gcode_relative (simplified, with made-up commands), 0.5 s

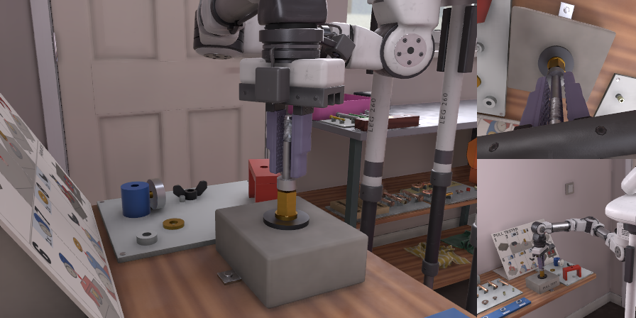R 657 222 124, 0 0 -100, -38 92 0, 19. Camera 934 616 256, -46 -85 -25, -88 47 0

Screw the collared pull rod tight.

G91 G1 X0.0 Y0.0 Z0.0 A0.0 B0.0 C9.4 S6.9
